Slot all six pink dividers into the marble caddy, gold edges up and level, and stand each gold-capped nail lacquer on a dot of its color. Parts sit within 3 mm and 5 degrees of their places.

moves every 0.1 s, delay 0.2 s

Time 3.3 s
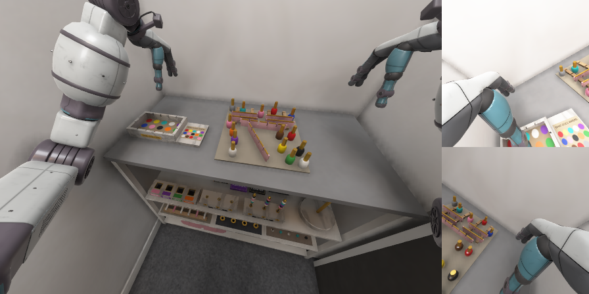C544 R610546361500600500515500599119t521486652i530630654m506630655e634582274 L445553404500600500485500401119t522514652i530370654m506370654e388579319 E508545

hold
R500498500 L500498500
R500494500e501493499 L500494500e502495500
R500487500e501487498 L500488500e503490500
R500481499e501481497 L500481499e503484499
R500478499e501478497 L500477499e503480499
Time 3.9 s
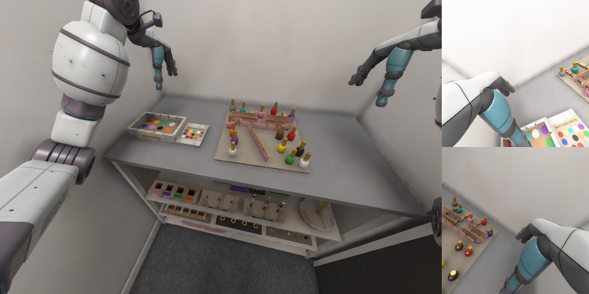C544 R610545362500600500515500599119t521486652i530630654m506630655e634582274 L445552404500600500485500401119t522514652i530370654m506370654e389579319 E508545

R500473499501500500500e501474498 L500472500501500500500e503476500
R500471500e501472500 L500471500e503475501
R500475500e500475499 L500475500e502477499
R500476500e500476498 L500476500e502477498
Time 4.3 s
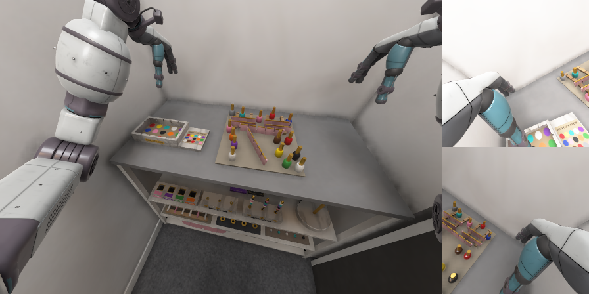C544 R610543364500600501515499599119t521486652i530630654m506630655e635580276 L446550407500600501485501401119t522514652i530370654m506370654e391578322 E508545

R500478500e500477496 L500478500e501478497
R500478499e500476496 L500478499e501477497
R500478499e499477496 L500477499e501477497
R500477500501500500500e499476496 L500476500501500500500e501477496
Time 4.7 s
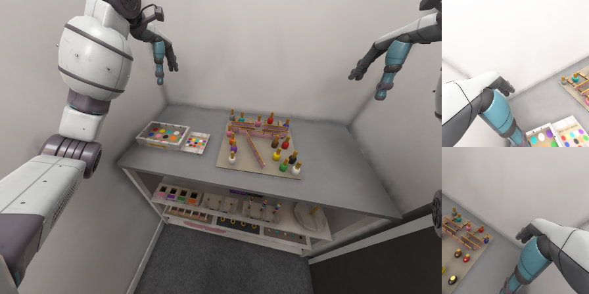C544 R611543366500600501515499599119t521486652i530630654m506630655e635579278 L446550409500600501485501401119t522514652i530370654m506370654e392578324 E508545

R500477500e499476495 L500477500e501477496
R500479499e499476494 L500479500e501477495
R500477499e499474494 L500477500e502475495
R500477499e499474494 L500477499e502475494
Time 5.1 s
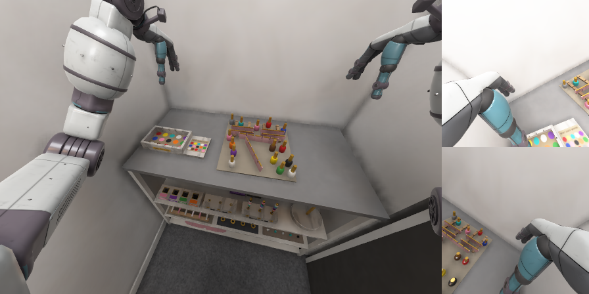C544 R611544370500600502515498599119t521486652i530630654m506630655e636579280 L446550413500600502485502401119t522514652i530370654m506370654e393579326 E508545

R500477500e498474494 L500477499e501475493
R500479500e498475492 L500479499e501476492
R500479500e497475491 L500479500501500500500e502475491
R500479499e497474490 L500479500e502474490
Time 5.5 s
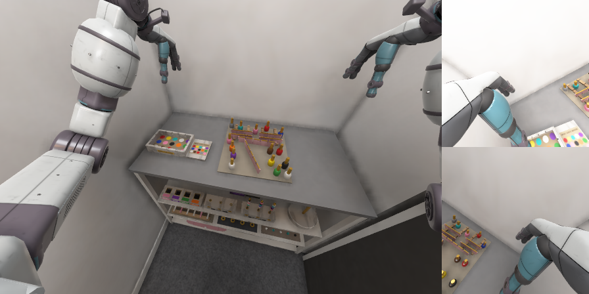C544 R612545376500600502515498599119t521486652i530630654m506630655e636579283 L447552418500600502485502401119t522514652i530370654m506370654e395579329 E508545

R500479500e496474490 L500479500500500500500e503473490
R500482500e495475489 L500483500e504475489
R500488501e494478487 L501489501499500500500e505478487
R500495502499500500500e494483487 Le505482487
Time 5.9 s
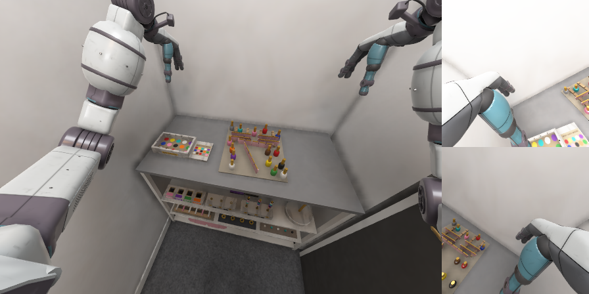C544 R613548384500600502515498599119t521486652i530630654m506630655e635580288 L449554427500600502485502401119t522514652i530370654m506370654e397579334 E508545

R500503503e496492492 L501503502499500500500
R500507502499500500500 L500508502
R500505502 L500506502499500500500
L500495501
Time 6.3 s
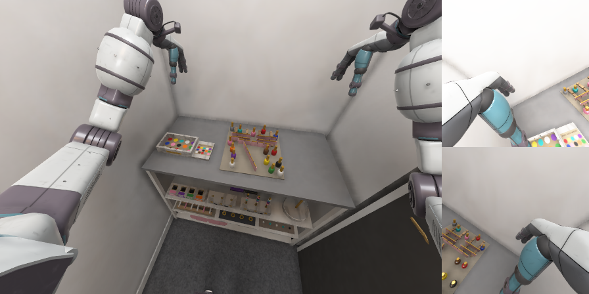C544 R614555392499600500515500599119t521486652i530630654m506630655e634582291 L450562435500600500485500401119t522514652i530370654m506370654e400581337 E508545

hold
hold
Le507504501
Le518510503
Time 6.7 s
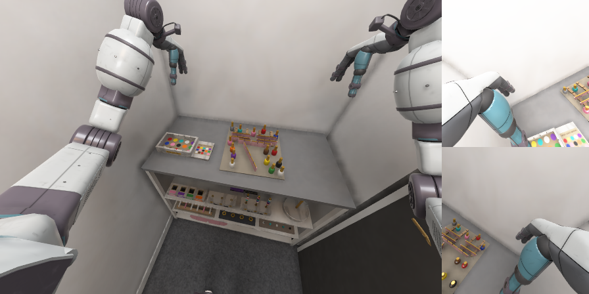C544 R614554392500600500515500599119t521486652i530630654m506630655e634581291 L450561434500600500485500401119t522514652i530370654m506370654e400581337 E508545

Le527515504
Le531516505
Le533514505
Le533512504
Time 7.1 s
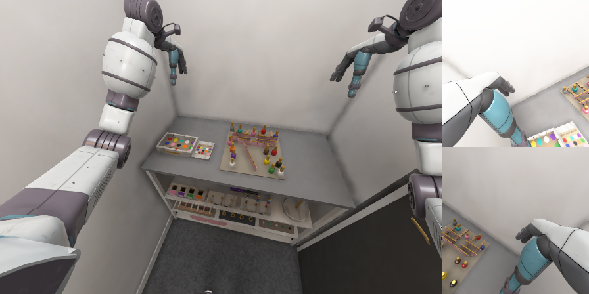C544 R614554392500600500515500599119t521486652i530630654m506630655e634581291 L450561434501600500485500401119t522514652i530370654m506370654e409587338 E508545

Le533510504
Le534509504
L500500500e529507503
Le516502502
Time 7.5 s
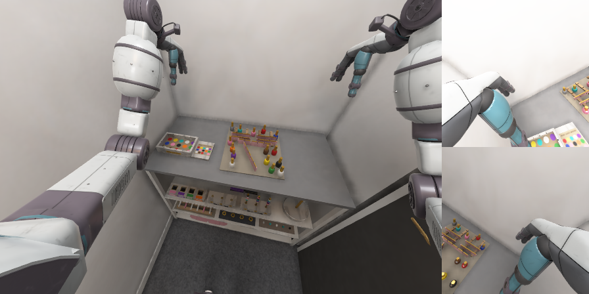C544 R614554392500600500515500599119t521486652i530630654m506630655e635581291 L450561435501600500485500401119t522514652i530370654m506370654e423592339 E508545

hold
hold
hold
hold
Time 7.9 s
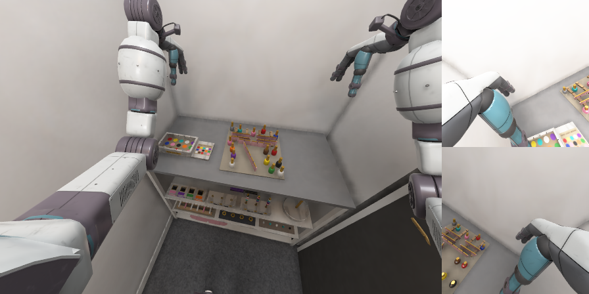C544 R614554392500600500515500599119t521486652i530630654m506630655e634581291 L450561435500600500485500401119t522514652i530370654m506370654e427593339 E508545

R495508502t500502501i500498501m500498500e504500495 L489507480504498500500
R489518504t500505501i500494501m500494500e507501491 L477516460508496500500
R480530504500499500500t500509501i500491501m500491500e503510492 L471523451509494501500
R473534505500498500500t500510501i500490500m500489500 L471523452507494501500
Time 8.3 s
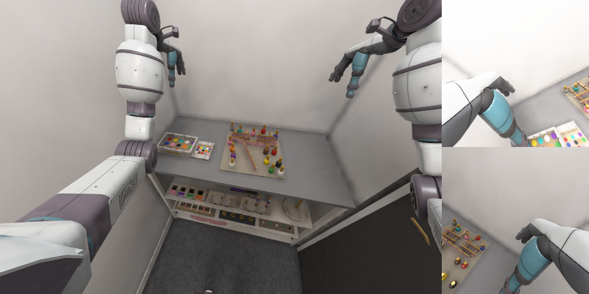C544 R612558393500600500515500599118t521489653i530627654m506628654e635582289 L445564427500600506488506401119t522514652i530370654m506370654e423601333 E508545

R471540508500497500500t500511500i500491500m500489500 L474525455505495501500
R472543510500496500500t500511500i500490500m500489500 L475529457503495502500
R473544510500496500500t500511500i500490500m500489500 L478530458502494502500
R472543509500495500500t500511500i500489500m500489500 L478530457501494502500
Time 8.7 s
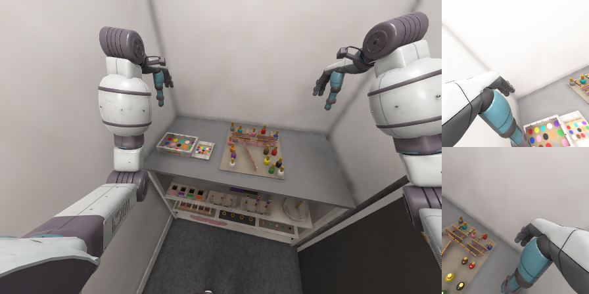C544 R601574396500600500510500599092t522502653i530614655m506614654e633590287 L434574408497599516495516401119t522514652i530370654m506370654e414620317 E508545

R471543508500495500500t500511500i500489500m500489500 L478530456501495503500
R471543508501495500500t500510500i500489500m500489500 L479531457500495503500
R471543509501496500500t500510500i500489500m500489500 L480533458499495503500
R472543509500496500500t500509500i500489500m500489500 L481533458498495504500
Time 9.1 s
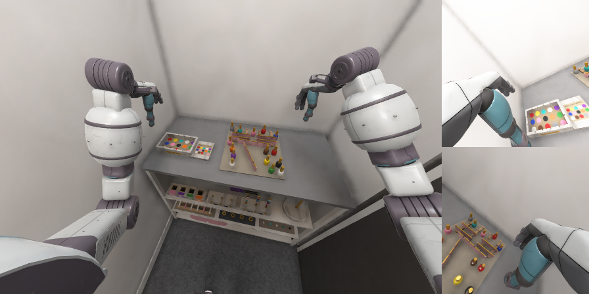C544 R589593400500600500504500600065t522515653i530600655m506601655e627600286 L425587391493598518502518402119t522514652i530370654m506370654e407633298 E508545

R473543509500497500500t500509500i500489500m500489500 L482534458498495505500
R474540508500498500500t500509500i500489500m500489500 L482534459497496505500e491521448
R478533506t500510500i500489500m500489500 L482534459497496504500e493518447
R485523505501499500500t500510500i500489500m500489500 L483534460496496504500
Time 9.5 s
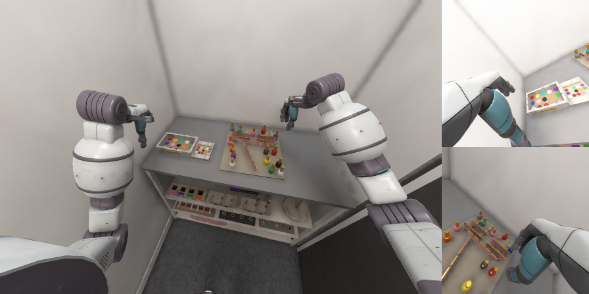C544 R577611403500600499499501600040t521526653i530586655m506587655e621608285 L417601373486598516508517402119t522514652i530370654m506370654e402643276 E508545

R492513502t500511500i500494500m500495500 L484537463494497505500
Rt500510500i500495500m500495500 L484540466493497505500
R500499500t500505498i500494498m500497499 L484542469493497504500
Rt500500499i500498500m500498500 L484543470492498504500
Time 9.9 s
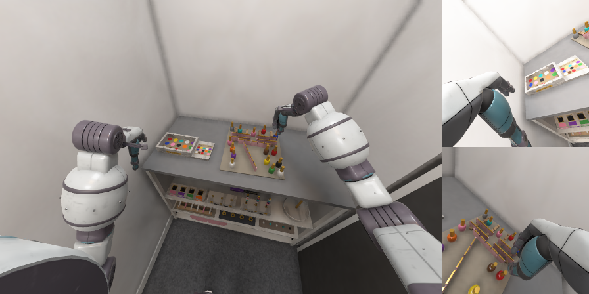C544 R573617405500600500498500600018t522538654i530576655m506577655e618611285 L409617357479597508512511401119t522514652i530370654m506370654e398648254 E508545

Rt500501500m500499500 L484543470492498504500
Rt500506499i500497499m500498499 L485543469493499504500
Rt500498501i500501500m500499500 L488543467493500505500
Rt500500501i500501500 L489543467493501505500
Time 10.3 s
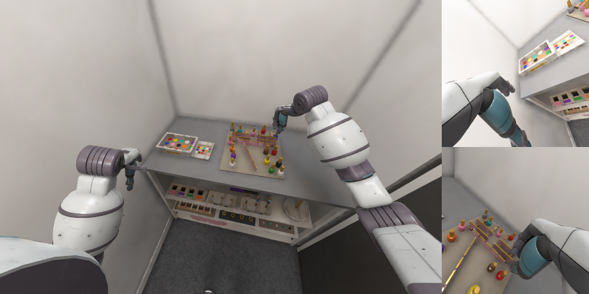C544 R573617405500600500498500600013t522541653i530574655m506575654e618611284 L402635344473596498514502401119t522514652i530370654m506370654e397650231 E508545

Rt500502500i500499500m500499500 L490545471493501504500
Rt500501500i500501500m500501500 L490547475493501503500
Rm500501500 L490549479493502502500
Rm500501500 L491551480493502501500
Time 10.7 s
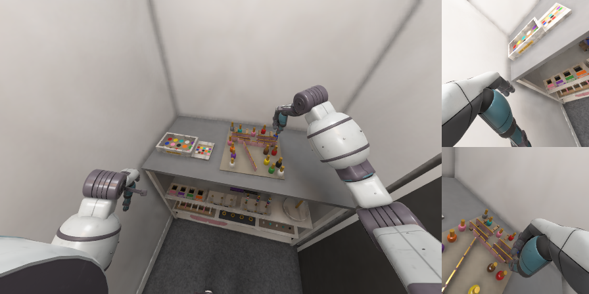C544 R573617405500600500498500600010t522543653i530573654m506574654e618611285 L398654331468594488513492401119t522514652i530370654m506370654e396647211 E508545

L492552481493501501500
L493551481493501500500
L494551482493502500500
L494552482494502500500
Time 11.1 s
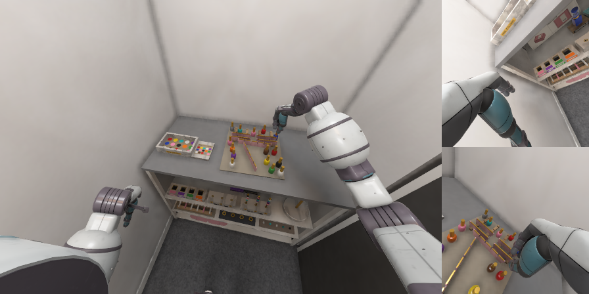C544 R573617405500600500498500600013t522542653i530575654m506575654e618611285 L394676322466592479511482402119t522514652i530370654m506370654e398644199 E508545

L496552482494502500500
L497552481494502499500
L498551481495502499500
L498552479495502499500
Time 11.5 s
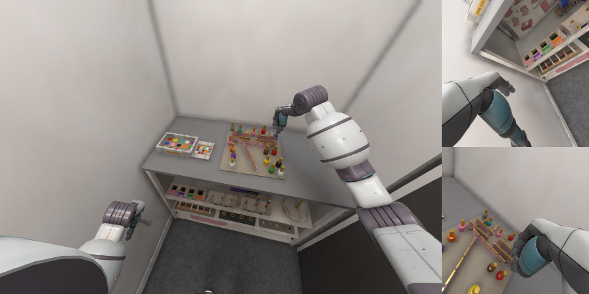C544 R573617405500600500498500600013t522542653i530575654m506575654e618611285 L392698314465589471508472404119t522514652i530370654m506370654e399643192 E508545

L500551479495502499500
L500551479496502498500
L502551479496502498500
L503551478496502498500
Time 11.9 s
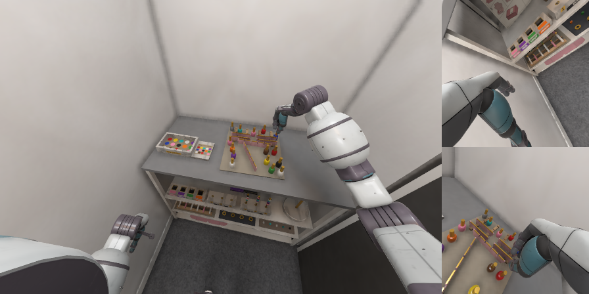C544 R573617405500600500498500600013t522542653i530575654m506575654e618611285 L391720305466587466505465406119t522514652i530370654m506370654e401642188 E508545

L504550478496502498500
L505550476496502498500
L506550476497502498500
L506549476497503498500
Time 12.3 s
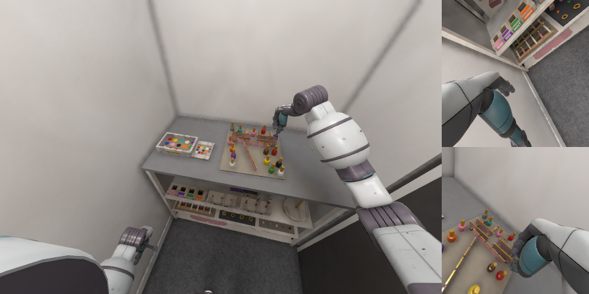C544 R573617405500600500498500600013t522542653i530575654m506575654e618611285 L393741295467586461501459409119t522514652i530370654m506370654e403643187 E508545

L508549476497503498500
L508549476497503498500
L510548475498503498500
L509544476498502498500
